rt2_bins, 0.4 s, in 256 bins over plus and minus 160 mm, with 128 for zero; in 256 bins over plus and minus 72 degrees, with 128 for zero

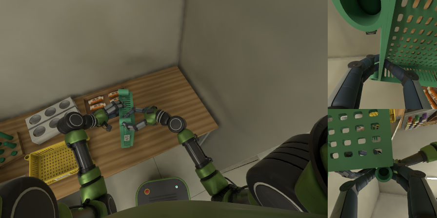R 419 119 363, -4 100 -8, -100 -4 1, 20, tips 0 -17 144, 12 21 146, -12 19 146. L 511 140 345, 54 -83 -15, -1 17 -98, 0, tips 0 7 144, 12 -7 146, -12 -7 146. Base. Camera 99 -9 972, 50 -7 -86, -14 -99 0

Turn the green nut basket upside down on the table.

0 128 128 128 128 128 128 244 128 126 130 128 130 129 128 130 129 128 128 127 128 128 128 246 128 146 137 128 112 135 128 112 135 128 128 128
